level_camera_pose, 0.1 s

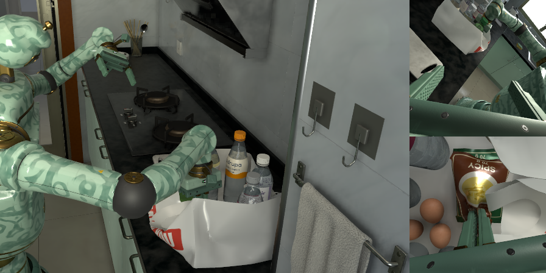R 23 667 968, 7 99 -11, -83 0 -56, 5. L -275 428 1420, 42 45 -79, -68 -43 -60, 110. Camera 729, 2 41 91, 100 -5 0
R506667492507599489417500444005 L431607605542545421432457440110

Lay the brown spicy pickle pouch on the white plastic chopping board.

R506658495504600494417500445004
